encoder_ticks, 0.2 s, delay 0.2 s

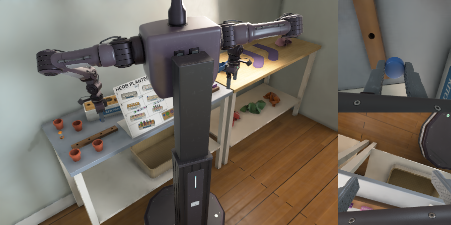R joints 68 100 -91 127 -69 -10 71, 278 -400 197, 0 0 -100, -70 72 0, 110. L joints 75 76 -114 107 -53 -13 33, 344 371 87, 0 -1 -100, 99 11 -1, 28. Torso joints 871. Base. Camera -915 315 985, 78 -21 -59, -29 -96 -4
2827,3187,1007,3494,1258,1929,2855,110,2904,2910,746,3260,1443,1896,2428,28,871,0,0,2048

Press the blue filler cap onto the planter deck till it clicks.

2828,3190,1009,3498,1255,1930,2856,110,2990,2789,763,3038,1360,2030,2372,20,869,0,0,2048
